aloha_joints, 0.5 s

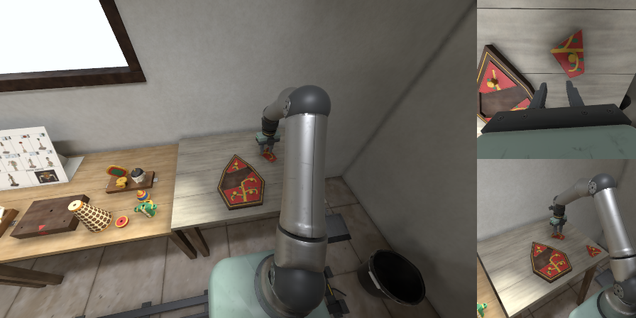R joints 15 44 7 88 -7 52 -12, 603 -112 87, -5 0 -100, 9 -100 0, 37. Torso joints 503. Camera 10 137 732, 65 -11 -75, -17 -99 0
[0.270, 0.771, 0.115, 1.528, -0.118, 0.900, -0.204, 0.34, 0.503]

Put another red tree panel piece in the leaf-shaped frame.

[0.267, 0.913, 0.046, 1.340, -0.050, 0.889, -0.013, 0.34, 0.503]
